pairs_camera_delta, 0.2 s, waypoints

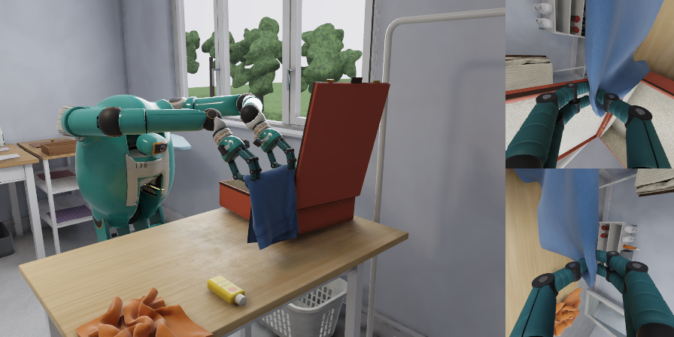R -3 30 1279, 55 79 -25, 55 -58 -60, 4, tips 0 -9 143, 12 13 146, -12 12 145. L 123 -7 1420, 56 79 -25, -54 58 61, 4, tips 0 16 145, 12 -6 145, -12 -4 146. Base. Camera 624, -1 -97 -25

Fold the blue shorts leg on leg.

R: position x=+4 y=+1 z=+1 rotation rx=-0.2 ry=+0.1 rz=-0.1 grip=-4 thumb thumb_x=+0 thumb_y=+21 thumb_z=-13 index index_x=+0 index_y=-20 index_z=-9 middle middle_x=+0 middle_y=-18 middle_z=-8 | L: position x=+4 y=-1 z=+1 rotation rx=-0.1 ry=+0.0 rz=-0.3 grip=-4 thumb thumb_x=+0 thumb_y=-26 thumb_z=-14 index index_x=+0 index_y=+17 index_z=-9 middle middle_x=+0 middle_y=+19 middle_z=-11 | base forward=+0 left=+0 turn_left=+0.0
